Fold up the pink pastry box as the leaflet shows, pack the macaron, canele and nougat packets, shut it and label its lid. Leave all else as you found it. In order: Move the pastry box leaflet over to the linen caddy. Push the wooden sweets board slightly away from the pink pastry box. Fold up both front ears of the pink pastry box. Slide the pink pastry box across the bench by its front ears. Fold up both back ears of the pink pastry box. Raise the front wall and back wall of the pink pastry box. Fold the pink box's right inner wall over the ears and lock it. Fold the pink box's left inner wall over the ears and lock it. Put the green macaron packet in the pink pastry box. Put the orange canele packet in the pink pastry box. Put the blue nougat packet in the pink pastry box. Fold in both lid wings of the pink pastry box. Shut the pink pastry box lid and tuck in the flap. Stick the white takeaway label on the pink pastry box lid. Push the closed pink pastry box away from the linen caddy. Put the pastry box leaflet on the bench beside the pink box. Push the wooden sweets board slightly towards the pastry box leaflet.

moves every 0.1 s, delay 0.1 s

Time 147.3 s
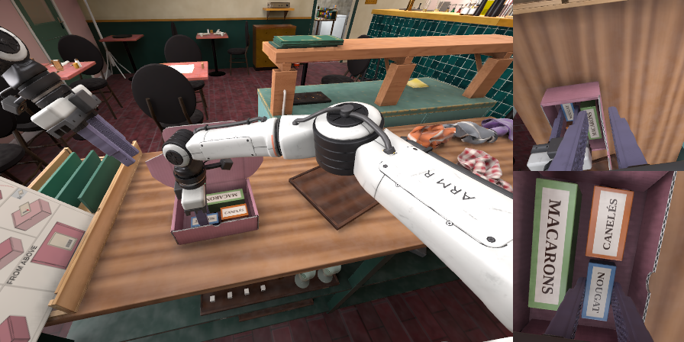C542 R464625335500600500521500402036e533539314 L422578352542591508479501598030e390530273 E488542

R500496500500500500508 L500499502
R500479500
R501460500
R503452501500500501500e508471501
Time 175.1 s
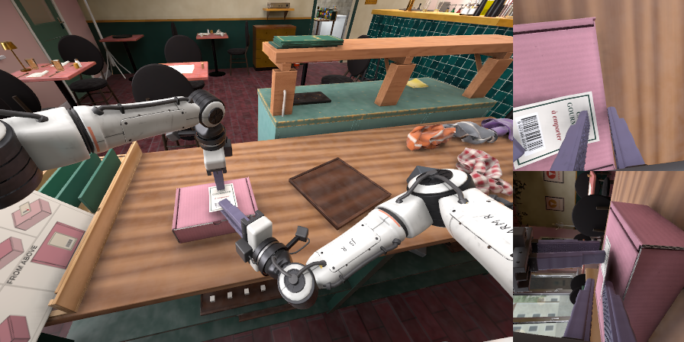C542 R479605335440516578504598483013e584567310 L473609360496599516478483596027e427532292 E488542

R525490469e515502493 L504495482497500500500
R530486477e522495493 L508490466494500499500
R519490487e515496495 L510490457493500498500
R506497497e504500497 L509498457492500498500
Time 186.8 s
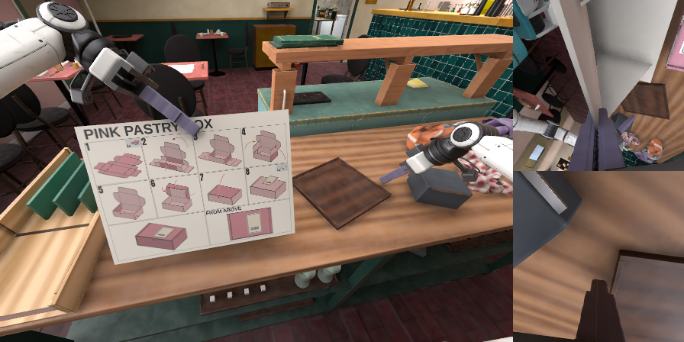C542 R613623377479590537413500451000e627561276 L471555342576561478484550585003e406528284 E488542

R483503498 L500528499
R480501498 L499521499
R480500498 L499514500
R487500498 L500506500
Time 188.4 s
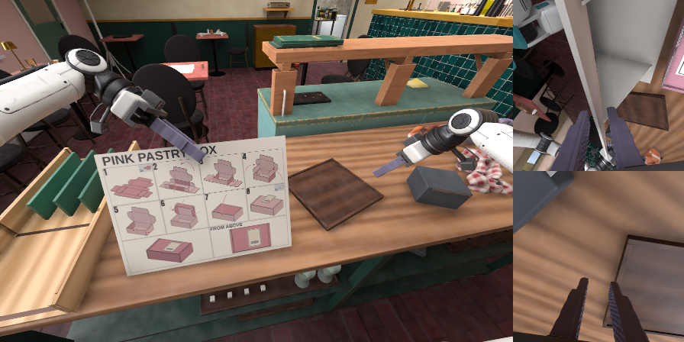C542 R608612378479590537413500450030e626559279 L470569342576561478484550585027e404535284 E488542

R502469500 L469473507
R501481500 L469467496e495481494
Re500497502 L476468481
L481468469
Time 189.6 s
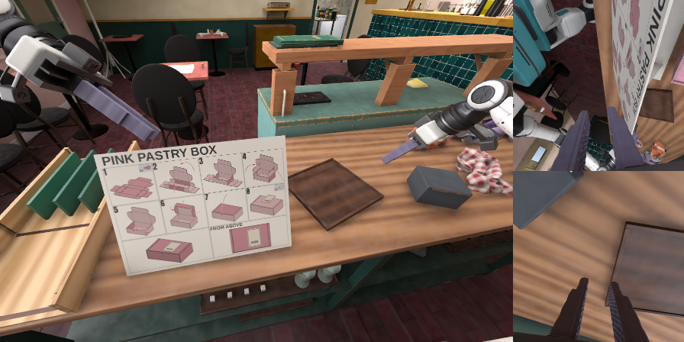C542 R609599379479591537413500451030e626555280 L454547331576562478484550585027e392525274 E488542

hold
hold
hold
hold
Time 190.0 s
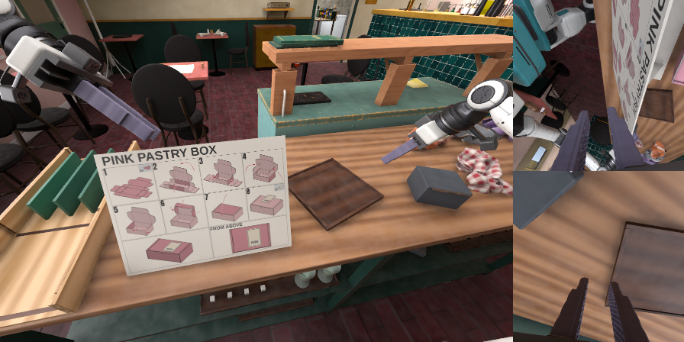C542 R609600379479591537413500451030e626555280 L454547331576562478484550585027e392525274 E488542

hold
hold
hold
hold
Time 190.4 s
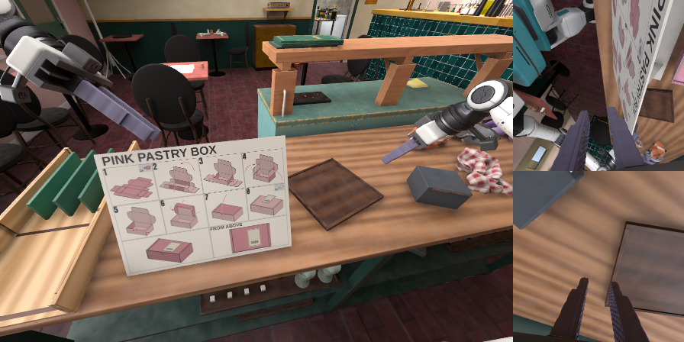C542 R609600379479591537413500451030e626555280 L454548331576562478484550585027e392525274 E488542

done
